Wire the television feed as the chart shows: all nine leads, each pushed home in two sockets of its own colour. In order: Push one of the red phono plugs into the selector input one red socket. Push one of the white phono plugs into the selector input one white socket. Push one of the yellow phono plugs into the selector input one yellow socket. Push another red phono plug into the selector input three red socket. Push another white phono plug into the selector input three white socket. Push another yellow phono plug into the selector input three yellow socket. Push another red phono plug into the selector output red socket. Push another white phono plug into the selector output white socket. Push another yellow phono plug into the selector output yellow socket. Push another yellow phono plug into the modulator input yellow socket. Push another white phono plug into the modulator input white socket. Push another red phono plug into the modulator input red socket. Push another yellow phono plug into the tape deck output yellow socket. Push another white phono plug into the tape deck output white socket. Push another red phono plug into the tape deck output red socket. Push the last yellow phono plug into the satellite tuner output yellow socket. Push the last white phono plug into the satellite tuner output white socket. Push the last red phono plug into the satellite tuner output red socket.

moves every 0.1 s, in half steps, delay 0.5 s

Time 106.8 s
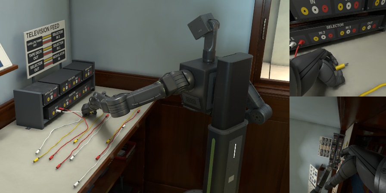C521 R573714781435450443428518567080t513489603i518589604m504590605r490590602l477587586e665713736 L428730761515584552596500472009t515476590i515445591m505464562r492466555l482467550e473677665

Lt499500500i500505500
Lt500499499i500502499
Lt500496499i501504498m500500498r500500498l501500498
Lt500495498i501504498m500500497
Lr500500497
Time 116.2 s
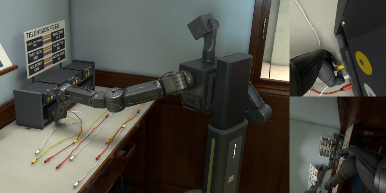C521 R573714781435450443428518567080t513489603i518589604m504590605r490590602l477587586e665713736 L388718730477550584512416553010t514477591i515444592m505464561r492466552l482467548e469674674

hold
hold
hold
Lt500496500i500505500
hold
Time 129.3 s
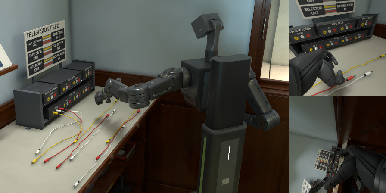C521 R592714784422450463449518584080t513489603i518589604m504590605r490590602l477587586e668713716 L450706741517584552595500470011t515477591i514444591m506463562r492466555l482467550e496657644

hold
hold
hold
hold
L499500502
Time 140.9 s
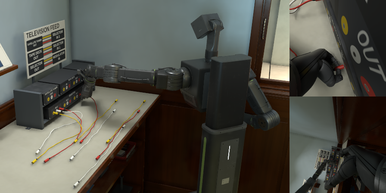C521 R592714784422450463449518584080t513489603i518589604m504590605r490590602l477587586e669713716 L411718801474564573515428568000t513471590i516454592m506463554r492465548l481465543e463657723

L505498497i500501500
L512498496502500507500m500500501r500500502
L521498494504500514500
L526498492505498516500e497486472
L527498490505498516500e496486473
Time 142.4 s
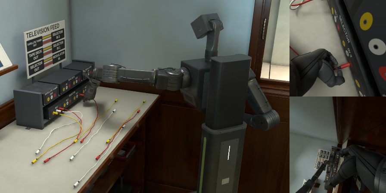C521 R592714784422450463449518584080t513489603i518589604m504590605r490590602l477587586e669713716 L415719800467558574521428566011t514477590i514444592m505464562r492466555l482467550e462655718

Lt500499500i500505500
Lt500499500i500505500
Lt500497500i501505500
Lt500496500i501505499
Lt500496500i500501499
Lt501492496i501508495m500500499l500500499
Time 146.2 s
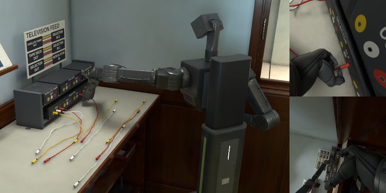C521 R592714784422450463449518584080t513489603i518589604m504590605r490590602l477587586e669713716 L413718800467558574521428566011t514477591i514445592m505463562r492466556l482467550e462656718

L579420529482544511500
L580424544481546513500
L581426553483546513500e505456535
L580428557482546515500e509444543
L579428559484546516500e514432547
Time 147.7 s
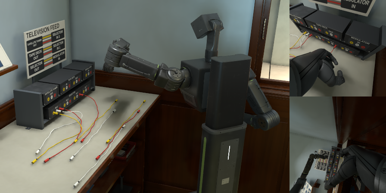C521 R592714784422450463449518584080t513489603i518589604m504590605r490590602l477587586e669713716 L454677814505577564582460542011t514477591i514445592m505463562r492466556l482467550e467632721

hold
hold
hold
B500503502
B499512507
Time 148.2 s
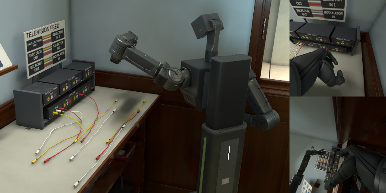C521 R592714784422450463449518584080t513489603i518589604m504590605r490590602l477587586e669713716 L464668823510580559592470525011t514477591i514445592m505463562r492466556l482467550e472623728

B498524515
B496537523
B495547529
B494555534
B493559537
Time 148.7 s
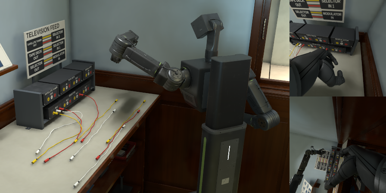C521 R591714784422449463448518584080t513489603i518589604m504590605r490590602l477587586e668713716 L464667822510580558592470524011t514477591i514445592m505463562r492466556l482467550e472623728

B493561538
B493561538
B493557536
B494550531
B496540525
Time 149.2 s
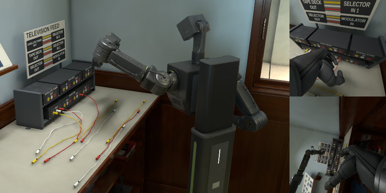C521 R565714770426450455440518578080t513489603i518589604m504590605r490590602l477587586e651713711 L434668796505580559589470534011t514477591i514445592m505463562r492466556l482467550e454623706

B497529518
B498517511
hold
hold
hold
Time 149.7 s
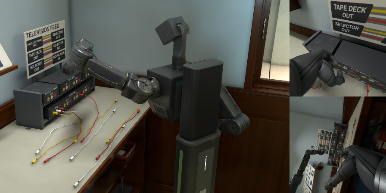C521 R533714748432450446431518570080t513489603i518589604m504590605r490590602l477587586e626713701 L400668756497580560584470545011t514477591i514445592m505463562r492466556l482467550e432623669

hold
hold
hold
hold
hold
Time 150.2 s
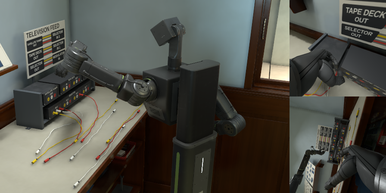C521 R528714744434449444429518568080t513489603i518589604m504590605r490590602l477587586e619713698 L395668749495580559583470547011t514477591i514445592m505463562r492466556l482467550e427623659

L524512504499506502500
L546526507498514506500
L574544512495522509500
L594554517494530511500
L607564519496536511500
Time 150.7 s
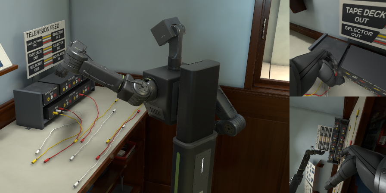C521 R528714744434450444429518568080t513489603i518589604m504590605r490590602l477587586e619713698 L395668749495580559583470547011t514477591i514445592m505463562r492466556l482467550e427623659

L614570519496538513500
L618574519496540513500e500504532
L618576519497540514500e502504545
L618578521497540514500
L616580520497540514500
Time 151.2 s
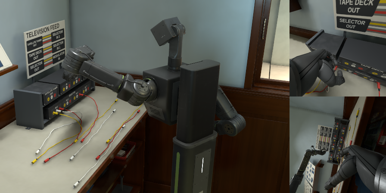C521 R528714744434450444429518568080t513489603i518589604m504590605r490590602l477587586e619713698 L406675751499582558590476537011t514477591i514445592m505463562r492466556l482467550e426624659

L616582520499540515500
L612584519500540513500
L604584516502538513500
L594582515502536511500
L578576512503530509500e510540569
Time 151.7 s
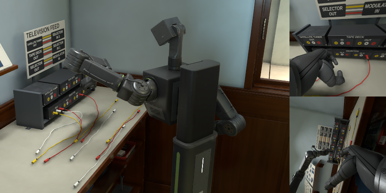C521 R528714744434450444429518568080t513489603i518589604m504590605r490590602l477587586e619713698 L430691755505583555598487511011t514477591i514445592m505463562r492466556l482467550e426625667

L563568508504524508500e513542561
L543558504503516505500
L527548501501510503500
L513530500
hold
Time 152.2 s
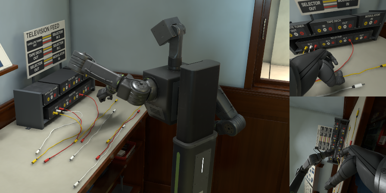C521 R528714744434450444429518568080t513489603i518589604m504590605r490590602l477587586e619713698 L452708759511584553599497484011t514477591i514445592m505463562r492466556l482467550e427632683

L503504499
hold
hold
hold
hold
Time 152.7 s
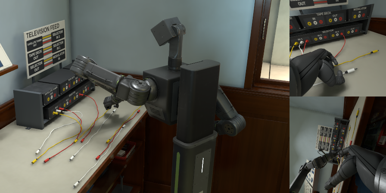C521 R528714744434450444429518568080t513489603i518589604m504590605r490590602l477587586e619713697 L459719760514584553597500475011t514477591i514445592m505463562r492466556l482467550e429639692

hold
L499500497
hold
L499500497
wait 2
L503506516499502502500
L506516532499506502500
L510528546499508502500
L511536548500510500500
L509540537500508500500
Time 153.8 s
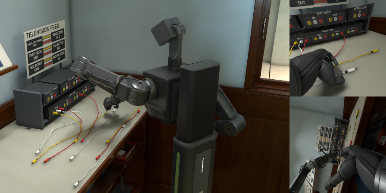C521 R528714744434450444429518568080t513489603i518589604m504590605r490590602l477587586e619713697 L459719760514584553597500475011t514477591i514445592m505463562r492466556l482467550e429640692

L506540521502506501500
L502536507502504501500
L500530500
hold
L501508498
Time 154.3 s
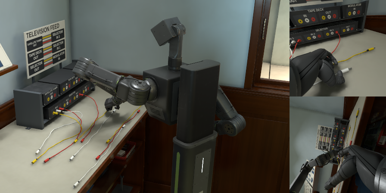C521 R528714744434450444429518568080t513489603i518589604m504590605r490590602l477587586e619713698 L460724767516584551596500470011t514477591i514445592m505463562r492466556l482467550e431643697

hold
hold
Lt500496500i501505500
hold
hold
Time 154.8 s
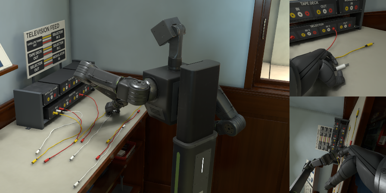C521 R528714744434450444429518568080t513489603i518589604m504590605r490590602l477587586e619713697 L461730769517584552595500468010t515477590i514445591m505463562r492466556l482467550e432649700

Lt499497500i500505500
hold
Li500504500
Lt499502500i500500501
Lt500499499i501503499m500500499r500500499
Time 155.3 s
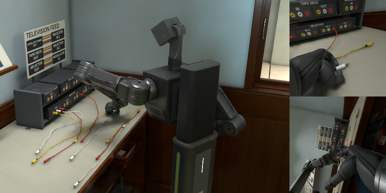C521 R528714744434450444429518568080t513489603i518589604m504590605r490590602l477587586e619713698 L461730769517584552595500468006t515474590i515449591m505463562r492466556l482467550e432649700

Lt500496498i501504498m500500497r500500497l501500498
Lt500496499
Li500504498m500500497
Lm500500497r500500498l500500498
Lt500496499r500500498
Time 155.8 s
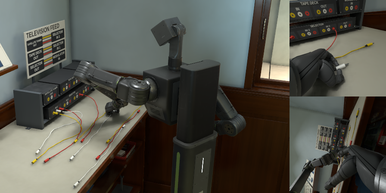C521 R528714744434450444429518568080t513489603i518589604m504590605r490590602l477587586e619713698 L461730769517584552595500468003t515473590i515452592m505463562r492466556l482467550e432649700

Lm500500497r500500498l500500498
hold
Lm500500498r500500498l501499498
hold
L500492500
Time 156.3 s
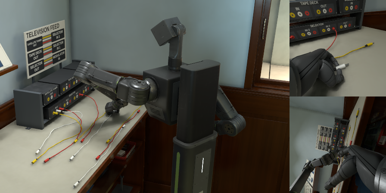C521 R528714744434450444429518568080t513489603i518589604m504590605r490590602l477587586e619713698 L461730769517584552595500468002t515473590i516453591m505463558r492466552l482467547e432649700

L500484500
L500478500t500497499i501503499r500499499l500499499
L501472498t500498499i500502499l500499500
L501460498m500500501r500499500l500500501e504466495
L497446501499496497500m500500502r500500501
L492438506496484492500
L487438508494470485500
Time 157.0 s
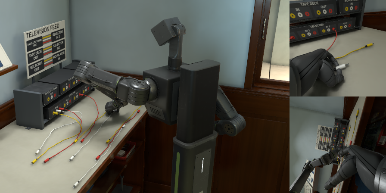C521 R528714744434450444429518568080t513489603i518589604m504590605r490590602l477587586e619713698 L460729769517584552595500468002t515472590i516453591m506463555r492466549l483466545e432649699

L479444512494462481500
L474452514494456479500
L469458517496456480500
L466464518497454478500t500497499i500503499r500500501
L463470521499456478500
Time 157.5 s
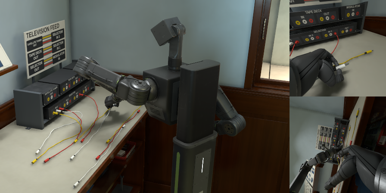C521 R528714744434450444429518568080t513489603i518589604m504590605r490590602l477587586e619713697 L460720769516584552596498473002t515473590i515453591m506463556r492466550l482466545e432642698

L461476521499454478500t501496499i501504498m500500499r500499500e510484508
L459480522501456477500i501505498r499499499l500500499e515478511
L456484523503454478500m500499498r499499498
L456486523505454479500
L454488524507454479500
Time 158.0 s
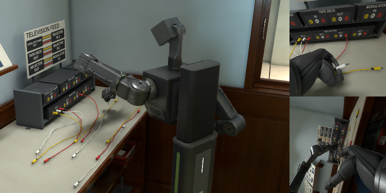C521 R528714744434450444429518568080t513489603i518589604m504590605r490590602l477587586e619713698 L453711773513584553598483504002t515473590i515453591m506463556r492466550l482466545e433637697

L454492523507456479500
L454494523509456480500
L456494523511456480500
L456496523511454480500
L455498521513454481500
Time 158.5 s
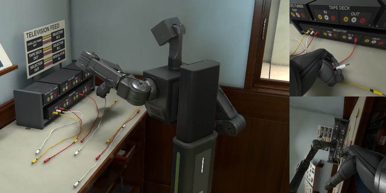C521 R528714744434450444429518568080t513489603i518589604m504590605r490590602l477587586e619713697 L445707778508581558588467534002t515472590i516454592m506462555r491465549l482466544e434635698

L455500521515454482500
L453502520516456484500
L453504520516456484500
L454510518518456485500
L456514517518454485500
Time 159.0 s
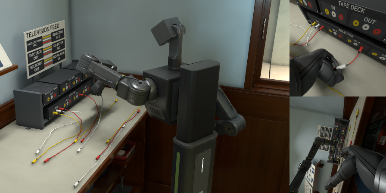C521 R528714744434450444429518568080t513489603i518589604m504590605r490590602l477587586e619713697 L435706784501577564567452557002t515472590i516454592m506462554r491465549l482466544e434639700

L459522514519454487500t500495498
L460528512518456489500
L461538510515466492500
L463544509512476496500
L470544507
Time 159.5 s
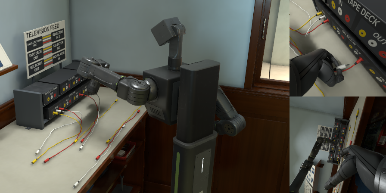C521 R528714744434450444429518568080t513489603i518589604m504590605r490590602l477587586e619713697 L425707789488570570540439568002t515472590i516454592m506462554r491465549l482466544e435644703

L482536504
L491522501
Lt500497499i500503498
Li500503499m500501501r500500501
Lm500501502l500500501
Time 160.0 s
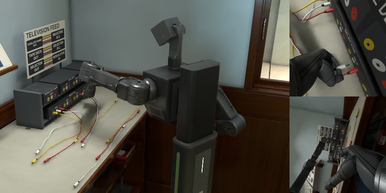C521 R528714744434450444429518568080t513489603i518589604m504590605r490590602l477587586e619713697 L416715792474564572518430569002t514472590i516454592m506462554r491465549l482466544e436651705

hold
Lr500500501
hold
L497500497
L491500497
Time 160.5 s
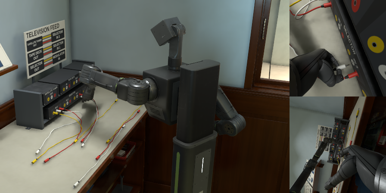C521 R528714744434450444429518568080t513489603i518589604m504590605r490590602l477587586e619713697 L414718792473563573517429568002t514472590i515453592m506463555r491465549l482466544e436654706

L486502497
L487500500
L489500501
L491498501
L494498500
L494498500
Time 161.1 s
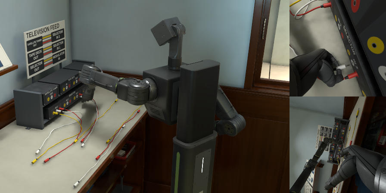C521 R528714744434450444429518568080t513489603i518589604m504590605r490590602l477587586e619713697 L414719792473563573517429568002t514472590i515453592m506463556r491465550l482466545e436654706

L494498500
hold
hold
hold
hold
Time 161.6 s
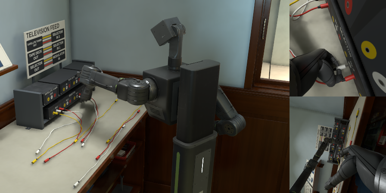C521 R528714744434450444429518568080t513489603i518589604m504590605r490590602l477587586e619713697 L411719792473563573517429568002t514472590i515453592m506463556r491465550l482466545e436655707

L500500500501492498500t501496499i501505498m500500501l501500501
L499498502499486496500t502492497i502508496
L499498504499486496500t502488495i502512493m500499499r500500499l501500499
L497498503t503485492i503515490r500500498
L493500502500496500500t503483491i502516489m500500497
L489500501m500500498r500499498l500500498
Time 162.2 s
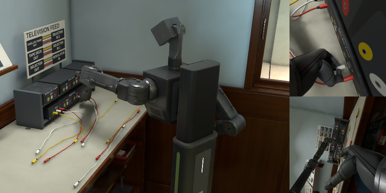C521 R528714744434450444429518568080t513489603i518589604m504590605r490590602l477587586e619713697 L411719793473563573517429568001t514472590i515453592m506463556r491465550l482466545e437656707

L489500501m500500498r500499498
L489500501l500499499
L494500500
hold
hold
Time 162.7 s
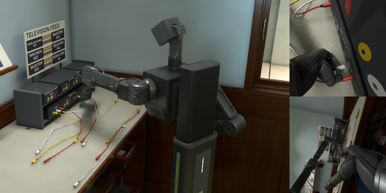C521 R528714744434450444429518568080t513489603i518589604m504590605r490590602l477587586e619713697 L410719793470564570511429569000t513471590i516454592m506463555r491465549l482466545e438656709

L496500499t505481489i504518487
L499500497t505480488i504519486
Lt504485492i503513491m500500501r500501501l500500501
Lt503496497i501501497m500500505r500500503l501502503
Lt502504500i499492499r500501504l501502506
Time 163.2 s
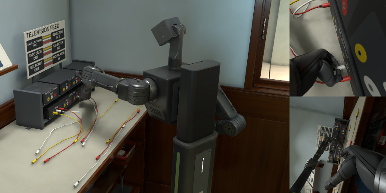C521 R528714744434450444429518568080t513489603i518589604m504590605r490590602l477587586e619713697 L409719794469564570511429570000t512471590i516454592m506463553r491464547l482465543e439657709

Lt502506501i499490500m500500504r500502507
Lt502507501i498490501m500500505
L503498499i499495501r500501503
Lt500501500i500499500r500500501l500500501
Li500501500
L508498496502504507500
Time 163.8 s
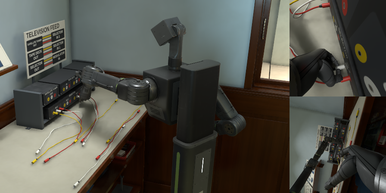C521 R528714744434450444429518568080t513489603i518589604m504590605r490590602l477587586e619713697 L409719794469564570511429569002t513472590i516452591m506463557r492464550l482467546e439657709

L515498492504506512500t500499500i500501500
L522498491506508515500
L522498491506508515500e490478486
L517500493505506510500
L508500496503504505500
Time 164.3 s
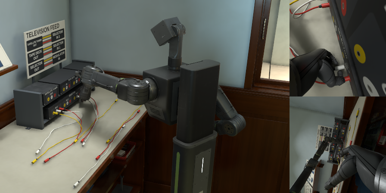C521 R528714744434450444429518568080t513489603i518589604m504590605r490590602l477587586e619713697 L409719794469564570511429570012t515478591i514444592m506463562r492466555l482467550e439657709

hold
hold
hold
Lt500498500i500503500
Lt500496500i501505500
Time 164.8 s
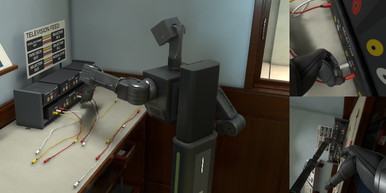C521 R528714744434450444429518568080t513489603i518589604m504590605r490590602l477587586e619713697 L412719793467559574520428566011t515477591i514444592m506463562r492466555l482467550e437653707

hold
Lt500497500i501505500
Lt500498500i500505500
Lt500498500i500505500
Lt500498500i500505500
Lt500497500i501505500
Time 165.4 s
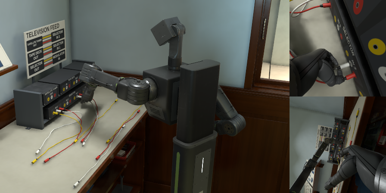C521 R528714744434450444429518568080t513489603i518589604m504590605r490590602l477587586e619713697 L413719792468559574521428566007t515475591i515448592m506463562r492466555l482467550e436653707

Lt500496500i501503500
Lt500497498i501504498
L501498498t501488493i502512492m500501498r500500498l500500499
Lt502484490i503516488m500500497l500500498
Lt501489494i502512493r500500497l501500498
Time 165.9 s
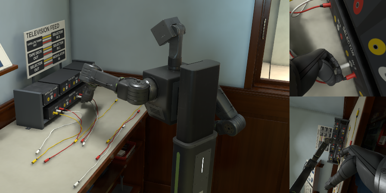C521 R528714744434450444429518568080t513489603i518589604m504590605r490590602l477587586e619713697 L413719792468559574521428566000t515471591i515454592m506463562r492466555l482467550e436653707

L496498501i502511493m500500497l501500498
L489498501m500500497r500500498l501500498
L487498502t502488493i503512492r500500498l500500498
L482498502t502486492i503514490m500500497r500500498l500500498
L482498502t503484490i504516488r500500498l500500498
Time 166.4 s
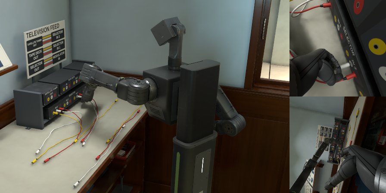C521 R528714744434450444429518568080t513489603i518589604m504590605r490590602l477587586e619713697 L413719792468559574521428566000t515470591i516455592m506463560r492466554l482467548e436653707

L480496502t503482489i504517487m500500498r500500498
L478496501t503480487i504519485m500500498r500499498l500499498
L482498502t503479485i505520483
Lm500499498
L485498501r500499499l500499499
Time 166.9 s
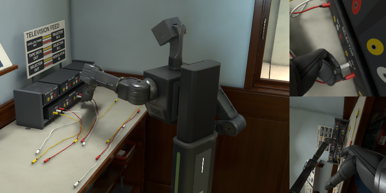C521 R528714744434449444429518568080t513489603i518589604m504590605r490590602l477587586e619713697 L412719793468559574521428566000t514470591i516455592m506463556r492467551l482467546e437654707

L492498499
L498500499t504479486
Lt502485491i503514489m500501502r500500501l500500501
L499500497t501497497i501501496m500502506r500501505l500501503
Lt500506500i499490499m500501506r500501504l501502506
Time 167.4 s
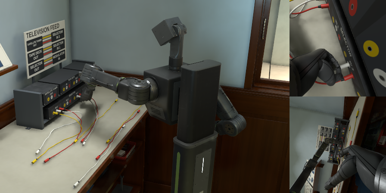C521 R528714744434449444429518568080t513489603i518589604m504590605r490590602l477587586e619713698 L411718793468559574521428566000t514469591i516455592m506462553r492466548l482466544e437654707

Lt500508500i499489499m500501507
Lt500509501i498488501m499500505r500500502l500501503
L501498498i499495501
Lt500501500i500499500r500500502l500500501
Ll500500501
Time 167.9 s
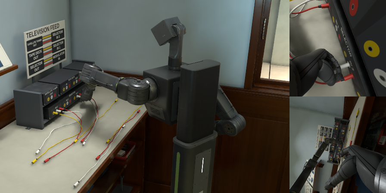C521 R528714744434450444429518568080t513489603i518589604m504590605r490590602l477587586e619713698 L411718793468559574521428566000t514469590i516455591m506464556r492466550l482466545e437654707

Li500501500r500500502
Ll500500501
hold
hold
L504486487
L508474475
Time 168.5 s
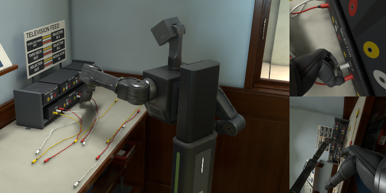C521 R528714744434450444429518568080t513489603i518589604m504590605r490590602l477587586e619713697 L411719793468559574521428566011t514477590i515444591m505464562r492466554l482467550e436654707

L518456464497506501500
L529446459495512503500
L534444463488524504500
L535450472483534507500
L536458481480540510500
L539466490480544510500
L544472496481544513500
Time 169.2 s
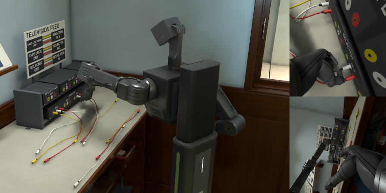C521 R528714744434450444429518568080t513489603i518589604m504590605r490590602l477587586e619713697 L412714789468559575523428566010t514477590i514444592m505464562r492466555l482467550e434650704

L546478503483544513500
L548484508482544515500
L551490513482544515500
L549494517484544516500
L549496519486544516500
